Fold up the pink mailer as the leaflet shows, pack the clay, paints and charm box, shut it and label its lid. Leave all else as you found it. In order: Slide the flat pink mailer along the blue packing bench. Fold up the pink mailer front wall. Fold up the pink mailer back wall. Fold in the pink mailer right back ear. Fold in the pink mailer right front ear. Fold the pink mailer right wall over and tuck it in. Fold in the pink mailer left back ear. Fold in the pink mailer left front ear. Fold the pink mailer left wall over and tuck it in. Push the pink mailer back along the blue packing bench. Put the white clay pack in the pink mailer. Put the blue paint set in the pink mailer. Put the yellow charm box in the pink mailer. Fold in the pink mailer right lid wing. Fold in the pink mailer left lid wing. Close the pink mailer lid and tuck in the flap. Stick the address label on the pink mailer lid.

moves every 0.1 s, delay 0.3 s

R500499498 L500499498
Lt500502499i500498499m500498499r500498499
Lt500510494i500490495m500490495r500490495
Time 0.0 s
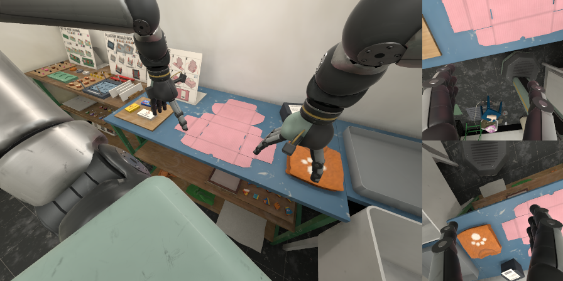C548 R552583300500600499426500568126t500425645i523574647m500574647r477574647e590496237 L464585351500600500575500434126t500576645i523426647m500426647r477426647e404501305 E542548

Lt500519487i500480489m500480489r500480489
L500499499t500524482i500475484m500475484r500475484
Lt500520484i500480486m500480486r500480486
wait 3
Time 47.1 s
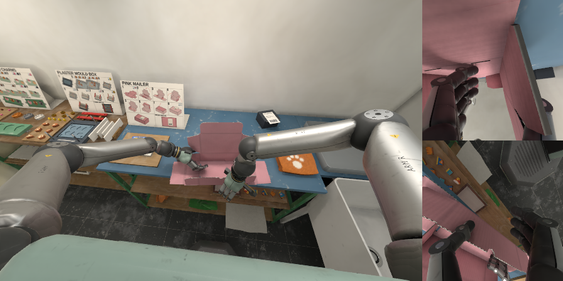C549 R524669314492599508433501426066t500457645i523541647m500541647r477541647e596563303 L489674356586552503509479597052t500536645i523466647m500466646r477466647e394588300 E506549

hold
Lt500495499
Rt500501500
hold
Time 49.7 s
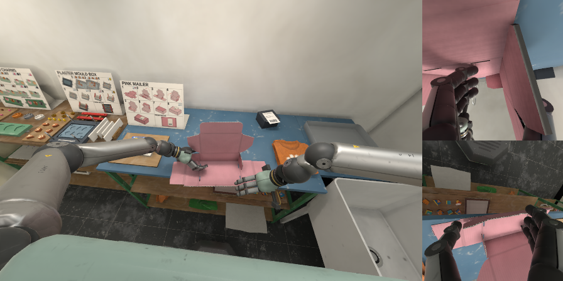C549 R548654307462591515408463488119t500431645i523568647m500568647r477568647e637561264 L489674356586552503510479597052t500536645i523466647m500466646r477466647e393588300 E506549

R534542480506515516500 Lt500495499
R533546480507514516500 Li500493501
R530546482506513514500
R526546483505512513500
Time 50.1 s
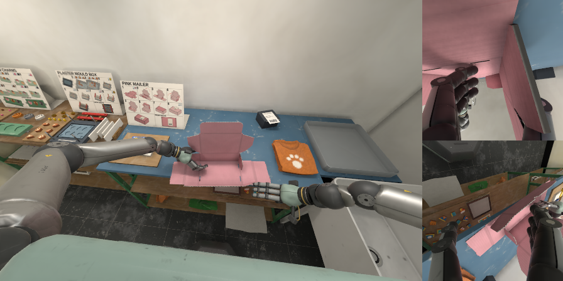C549 R565664301446578530422440515126t500425645i523574647m500574647r477574647e646564233 L489674357586552503510479597052t500535645i523465647m500466646r477466647e394588301 E506549

R518546487505509510500 Lt500496499
R510545492504506506500
R502544498502504504500
R497542501
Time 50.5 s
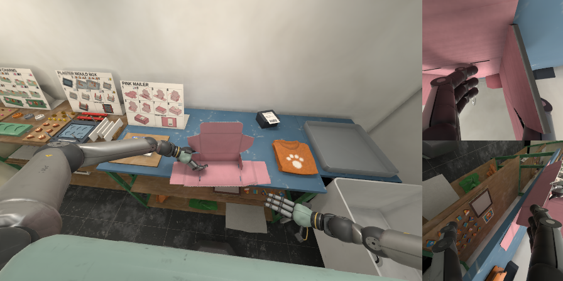C549 R579683294438562548440423523126t500424645i523574647m500574647r477574647e645571230 L489674357586552503510479597052t500535645i523465647m500466646r477466647e394588301 E506549

R496527503
R497511501
Li500494501
hold
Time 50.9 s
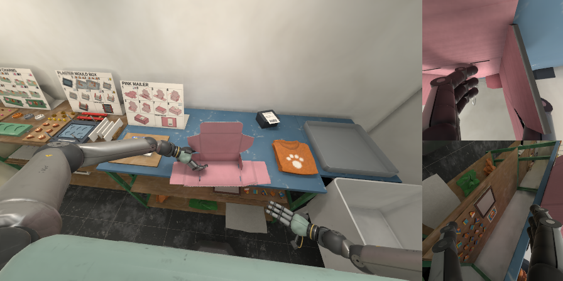C549 R582702292437556554447418523126t500424645i523574647m500574647r477574647e640587239 L489674357586552503510480597052t500536645i523465647m500466646r477466647e394588301 E506549

hold
hold
Lt500496499
R499500500
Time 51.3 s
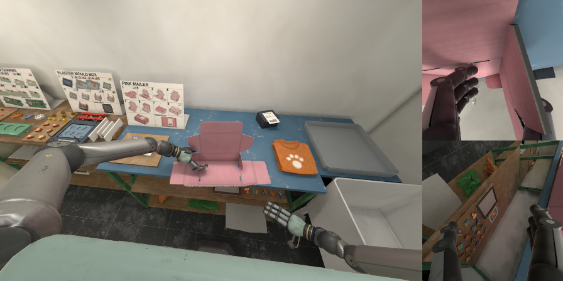C549 R581705293437556554447419524126t500424645i523574647m500574647r477574647e638590240 L489674357586552503510480597052t500536645i523465647m500466646r477466647e394588301 E506549

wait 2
Li500495501
hold
R500490499t500503500i500497500m500497500r500497500 Lt500497500
R500466498t500507500i500494500m500494500r500494500
R498447499499500498500t500510500i500491500m500491500r500491500
R493441502497501494500t500511499i500490499m500490499r500490499
R486443508495503490500t500510499i500489499m500490499r500489499
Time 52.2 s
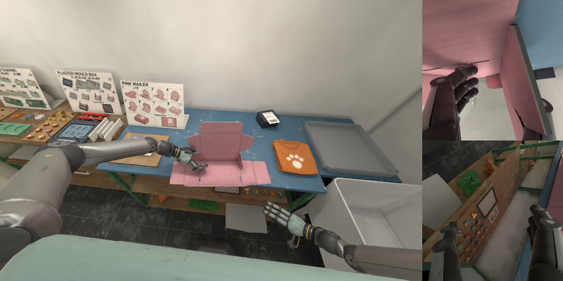C549 R581704293438557554447419524126t500425645i523573647m500573647r477573647e639589239 L489674356586552502510480597052t500536645i523465646m500466646r477466647e394588301 E506549

R477447514492505486500t500508500i500490500m500490500r500489500 Lt500496499
R470451519490506482500t500506500i500490500m500490500r500490500
R464460521489507481500t500506500i500489500m500489500r500489500
R463468521489507482500t500506500i500488500m500489500r500489500
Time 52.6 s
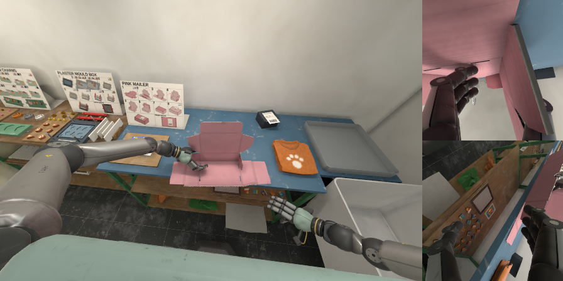C549 R578681294444564553441425529107t500437645i523561647m500561647r477561647e646570227 L489674357586552503509479597053t500536645i523465646m500466646r477466647e394588301 E506549

R465478521491505484500t500508500i500489500m500489500r500489500
R466486520493504486500t500508500i500495500m500495500r500495500e475511591
R466492519494505488500t500509500i500496500m500495500r500496500e461510597
R466498521495505489500t500510500r500498500e448506595
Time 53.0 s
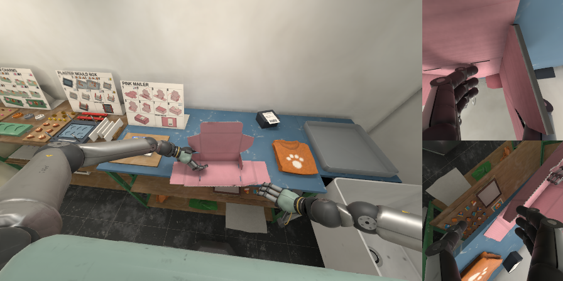C549 R564664303469583546428448545088t500443645i523549647m500549647r477548647e646568235 L489674357586552503509479597053t500536645i523465646m500466646r477466647e394588301 E506549

R470507523495504491500t500501500i500498500r500498500
R483517520497502494500t500511499i500492499m500492499r500492499 Li500496502
R494524515t500500499i500499500m500499500r500499500 Lt500495500
R500526513t500503500
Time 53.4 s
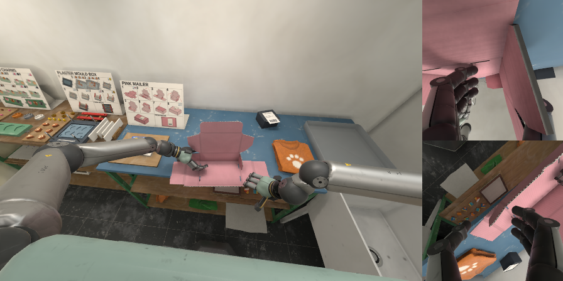C549 R551659311488591540423466553073t500452645i523542647m500542647r477542647e631571272 L489673356586552502509480597053t500536645i523465646m500466646r477466647e394588301 E506549

R500521510499499500500t500501500
R498510506499495498500m500502500
R497502502499491495500 Li500495501
R496499501500487493500
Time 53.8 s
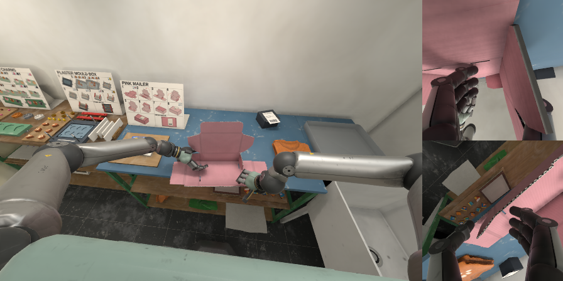C549 R547669319494592538422472556065t500456645i523539646m500539646r477539646e622576282 L489673356586552502510480597053t500536645i523466647m500466646r477466647e394588301 E506549

R495499499499487494500
R495499495499494497500
R495499490500502499500
R494500487500506500500 Lt500496499
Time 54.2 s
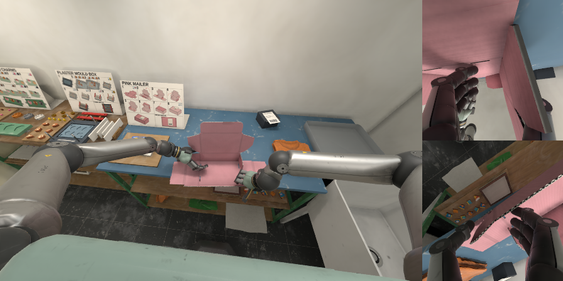C549 R546671321495593536414478546066t500457645i523540647m500541647r477540647e619577285 L489673356586552502510480597052t500536645i523466647m500466646r477466647e394588301 E506549

R494500487500507500500e487502510
R493500488500506500500
R495500491500504500500 Li500496500
R497500494
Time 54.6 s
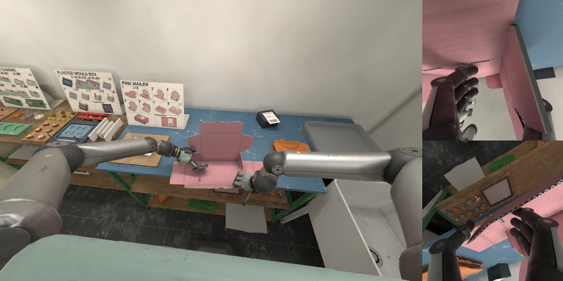C549 R544671318497594535413481545066t500457645i523541647m500541647r477540647e616578288 L489673356586552502510480597052t500536645i523465647m500466646r477466647e394588301 E506549

R499499497500501500500
Li500496501
hold
hold
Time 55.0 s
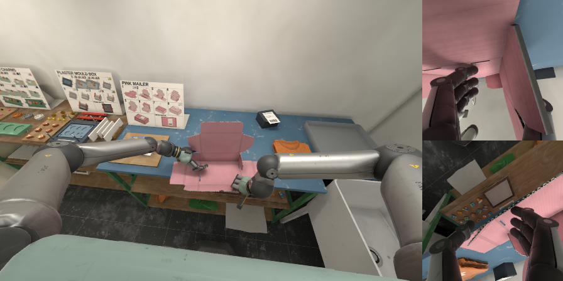C549 R542671314499594535416480550066t500457645i523541647m500541647r477540647e612578291 L489673356586552502510480597053t500536645i523465646m500466646r477466647e394588301 E506549

R506504509498505500500
R511508518496510499500 Lt500496499
R511511518493514497500e485497512
R508512511491514494500e475491521
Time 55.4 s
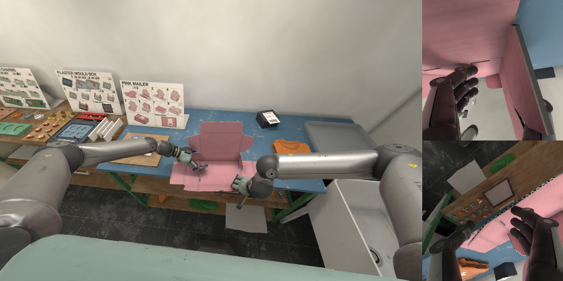C549 R542671314500594535416481551066t500457645i523541647m500541647r477540647e611578291 L489673356586552503509479597052t500536645i523465646m500466646r477466647e394588301 E506549

R506509507492511494500e474489520
R504505503495508496500e481492513
R501501497497505498500e488494508 Li500497502
R499500493499504499500e491493507
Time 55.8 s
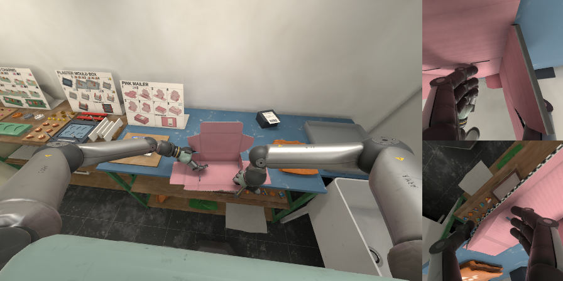C549 R546676321511597524427492568066t500457645i523541647m500541647r477540647e606577295 L489674356586552503510479597052t500536645i523465646m500466646r477466647e394588300 E506549

R495499490500505500500e489491508
R493500487500506500500e487491509
R493499487500506500500e488492508
R494500488500506500500e488494507
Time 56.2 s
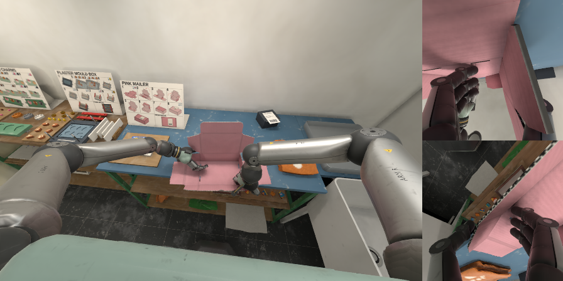C549 R547677320515597519433496574066t500457645i523541647m500541647r477540647e600573300 L489673356586552502510480597053t500536645i523466647m500466646r477466647e394588301 E506549

R495500490500504500500e489497505 Li500497501
R496500492499503500500i500498500e492497504
Re494496503
Ri500497500 Lt500496500
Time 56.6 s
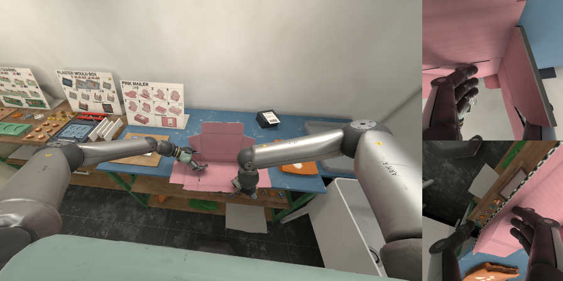C549 R544677315517597518440495580066t500457645i523542647m500541647r477540647e594570303 L489673356585552502510480597052t500536645i523465647m500466646r477466647e394588301 E506549

hold
Li500499500
Ri500496500 Lt500497500
hold
